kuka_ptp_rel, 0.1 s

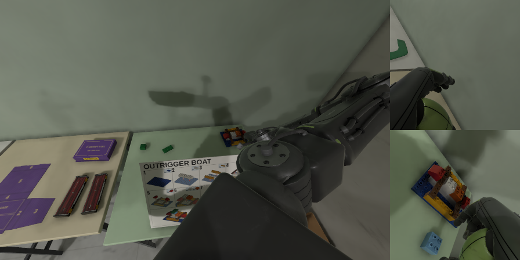R joints 60 115 -123 115 -2 -37 105, 139 -612 78, -16 -19 -97, 76 -65 0, 36, tips 15 12 124, 15 82 126, 6 44 74, -10 41 66, -21 39 59. L joints 61 27 -10 108 47 -86 86, 575 163 556, 40 -84 -37, -89 -45 3, 96, tips 15 12 123, 21 -106 124, 4 -106 125, -13 -107 122, -28 -104 102. Torso joints 458. Base. Head -50 46. Camera 73 -63 688, 45 -53 -72, -76 -64 0

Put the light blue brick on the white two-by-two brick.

R: PTP_REL {A1 1.26, A2 -0.12, A3 -2.21, A4 -0.19, A5 -1.82, A6 -0.29, A7 1.57}
R: GRIP(35.8)
